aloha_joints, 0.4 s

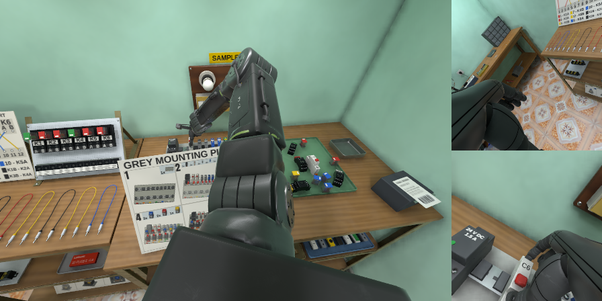R joints -23 107 -30 87 46 -19 122, 399 -658 869, 25 12 -96, 38 -93 -2, 29, tips 14 10 105, 14 66 105, 6 37 53, -8 36 47, -18 35 43. L joints 141 61 -123 114 88 -68 52, 507 257 1162, 0 0 -100, -100 0 0, 81, tips 13 10 103, 18 -89 104, 3 -90 105, -11 -90 102, -24 -88 86. Torso joints 730. Base. Head -75 43. Camera 74 -81 1405, 19 -71 -68, -97 -26 0
[2.453, 1.058, -2.143, 1.993, 1.527, -1.191, 0.910, 1.00, 0.013, 0.010, 0.103, 0.018, -0.089, 0.104, 0.003, -0.090, 0.105, -0.011, -0.090, 0.102, -0.024, -0.088, 0.086, -0.404, 1.871, -0.518, 1.512, 0.804, -0.323, 2.130, 0.36, 0.014, 0.010, 0.105, 0.014, 0.066, 0.105, 0.006, 0.037, 0.053, -0.008, 0.036, 0.047, -0.018, 0.035, 0.043, 0.730, 0.000, 0.000, 0.000, -1.309, 0.751]

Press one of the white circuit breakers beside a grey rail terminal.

[2.453, 1.060, -2.143, 1.996, 1.526, -1.192, 0.912, 1.00, 0.013, 0.010, 0.103, 0.018, -0.089, 0.104, 0.003, -0.090, 0.105, -0.011, -0.090, 0.102, -0.024, -0.088, 0.086, -0.135, 2.004, -0.837, 1.646, 0.745, -0.259, 2.235, 0.49, 0.012, 0.004, 0.105, 0.014, 0.075, 0.105, 0.005, 0.036, 0.059, -0.008, 0.036, 0.050, -0.018, 0.034, 0.046, 0.730, 0.000, 0.000, 0.000, -1.309, 0.751]
